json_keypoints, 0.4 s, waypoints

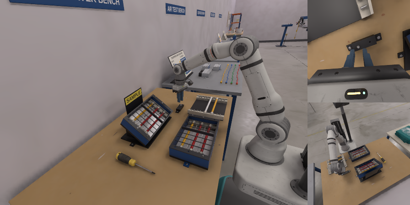R 581 -95 62, -2 1 -100, 19 98 1, 22. Base. Camera 186 752 532, 53 -71 -46, -82 -56 -8
{"arm": {"points": [583.3, -95.7, 182.1, 577.3, -115.0, 62.0, 585.2, -74.0, 62.3]}, "base": [0.0, 0.0, 0.000]}

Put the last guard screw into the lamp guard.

{"arm": {"points": [577.6, -96.7, 154.7, 572.2, -116.0, 34.6, 580.1, -75.0, 34.9]}, "base": [0.2, 0.0, 0.000]}
